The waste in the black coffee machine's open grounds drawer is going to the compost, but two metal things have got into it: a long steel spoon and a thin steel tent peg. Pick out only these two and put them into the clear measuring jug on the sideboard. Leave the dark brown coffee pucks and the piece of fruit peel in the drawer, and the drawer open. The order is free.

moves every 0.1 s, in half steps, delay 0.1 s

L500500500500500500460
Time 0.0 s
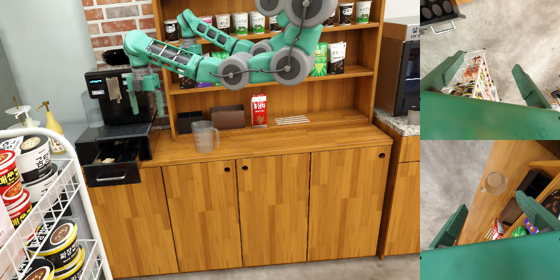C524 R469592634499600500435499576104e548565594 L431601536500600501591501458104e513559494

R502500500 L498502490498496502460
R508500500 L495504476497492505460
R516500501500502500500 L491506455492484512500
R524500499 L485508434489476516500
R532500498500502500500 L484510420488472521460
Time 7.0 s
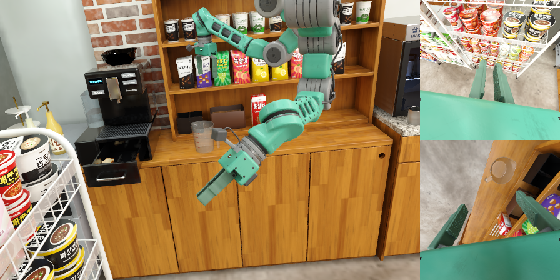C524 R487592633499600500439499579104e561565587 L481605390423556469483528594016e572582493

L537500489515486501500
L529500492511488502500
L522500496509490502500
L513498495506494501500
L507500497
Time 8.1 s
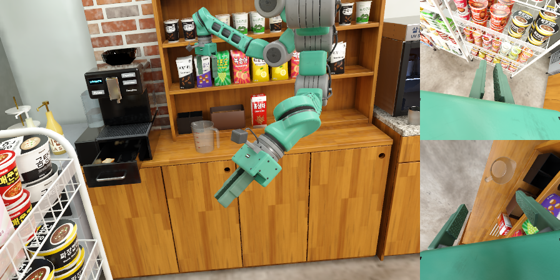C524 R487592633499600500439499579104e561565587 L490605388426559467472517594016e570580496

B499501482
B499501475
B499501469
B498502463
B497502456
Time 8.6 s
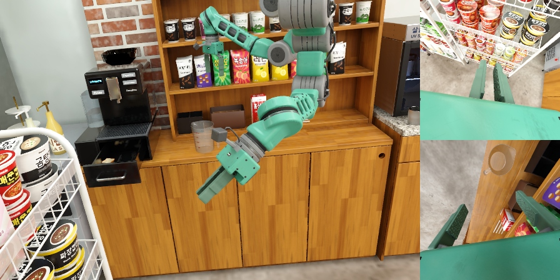C524 R497592639499600500446499584104e566565586 L478605394424559474480517597016e568580495

B497503451
B497503445
B497503441
B497503436
B497503431
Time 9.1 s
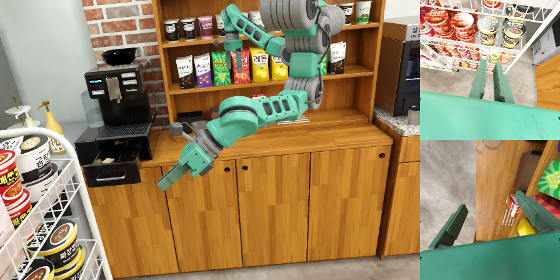C524 R522592648499600500464499593104e578565582 L453605411420559490500517599016e562580492

B497504427
B496504424
B496504421
B496504420
B496505417
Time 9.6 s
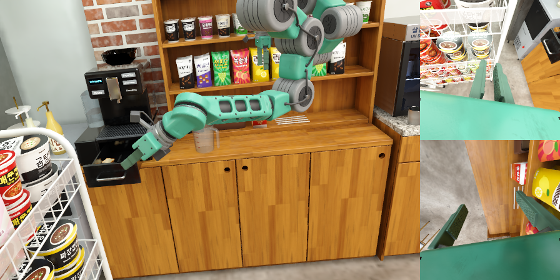C524 R559592651499600501492499600104e594565573 L426605444420559513528517594016e554580491

B496505417
B496504416
B496504417
B496504418
B496504419
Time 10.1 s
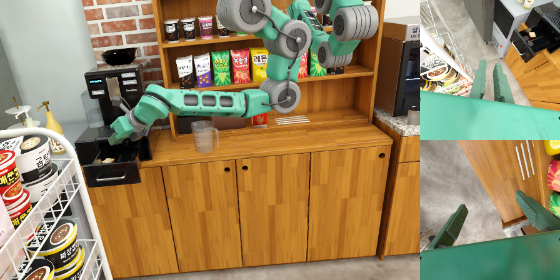C524 R599592643499600501524499597104e607565557 L408605488429559538556517581016e543580492

B496504421
B496504423
B496504426
B497504429
B497503432
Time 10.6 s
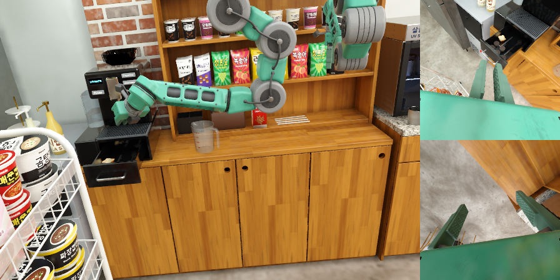C524 R632592624499600501551499586104e615565539 L404605532442559557577517561016e535580496

B497503438
B497503444
B497503449
B497502454
B498502460
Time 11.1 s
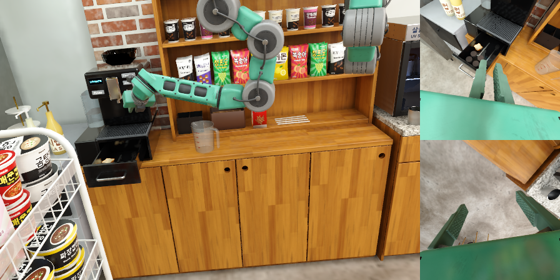C524 R652592604500600501569499572104e617565524 L410605564456559568589517542016e529580501

B499502466
B499501472
B499501479
B499501486
B499500493
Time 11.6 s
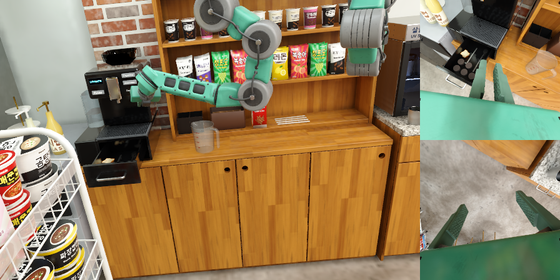C524 R661592592500600501577499564104e617565516 L415605580464559572593517532016e527580504

hold
hold
hold
hold
hold
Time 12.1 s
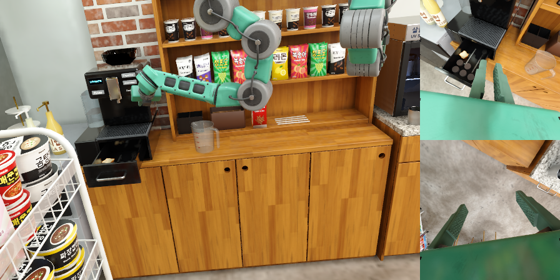C524 R661592591500600501577499564104e617565515 L416605580465559573593517532016e527580504

hold
R500508500e500508500 L500508500e500508500
R500522500e500522500 L500522500e500522500
R500536500e500536500 L500536500e500536500
R500546500e500546500 L500546500e500542500
R500556500e500554498 L500556500e502546500
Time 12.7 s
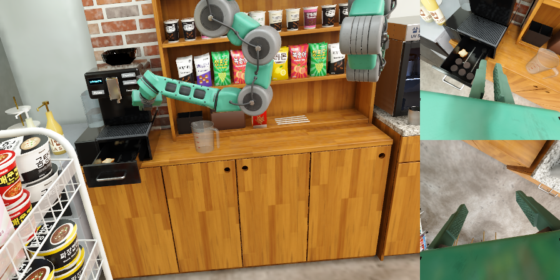C524 R661598591500600501577499564104e617569515 L416611580465559573593517531016e527584504

R500554500e500552500 L500554500e502546500
R500546500e500544500 L500544500e500546500
R500542500e500542500 L500542500e500544500
R500540500e500542500 L500540500e500542500
R500540500e500542500 L500542500e500542500
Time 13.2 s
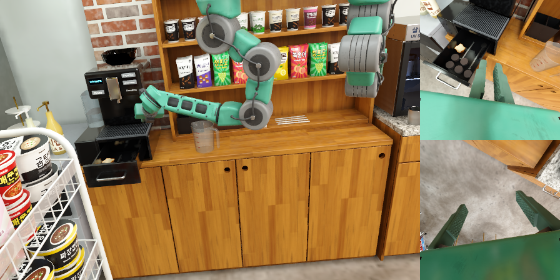C524 R661612591500600501577499564104e617583515 L416625580465559573593517531016e527596504

R500542500e500542500 L500542500e500544500
R500544500e500544500 L500544500e500544500
R500540500e500540500 L500538500e500542500
R500530500e500534500 L500530500e498540500
R500516500e500518500 L500516500e498526500
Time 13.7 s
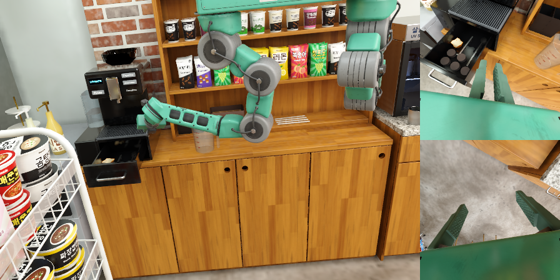C524 R661623592500600501577499564104e617594515 L416636580465559573593517532016e527608504

Re500508502
hold
hold
L498502500
L488506500500502498500
L472512501498504498500
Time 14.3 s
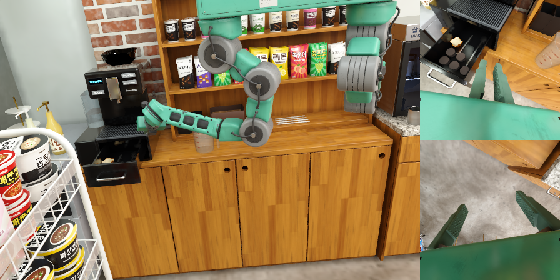C524 R661624592500600501577499564104e617597515 L416637580465559573593517531016e527612504

L448522506495506497500
L428532508493508493500
L414538509492510491500
L410542509492510491500
L411548513490512492500
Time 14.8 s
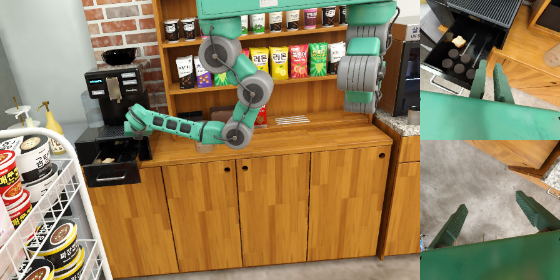C524 R661624592500600501577499564104e617597515 L401644582473564572596514525016e508616511

L413552515490512490500
R500500500 L416556518488514488500
L421560522488516488500
L430564526488516490500
L442566528490512490500
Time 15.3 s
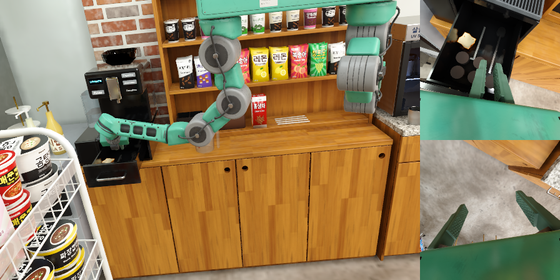C524 R661624591500600501577499564104e617597515 L377658587489572568599505511016e476613519

L459564530493508493500
L471558528493504497500
L486542521496502499500
L494526513
L499516506
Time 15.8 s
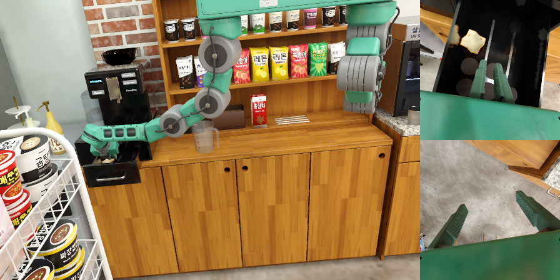C524 R661624592500600501577499564104e617597515 L367672594499577564600499503016e457606526

L499508504
hold
hold
hold
L499510506
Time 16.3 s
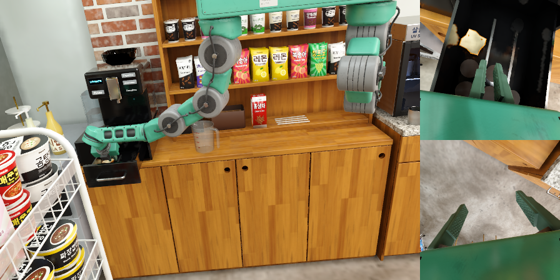C524 R661624591500600501577499564104e617597515 L366674595498577564600500503016e456606527

L497520517
L496532529
L493540536
L494540534
L497532525
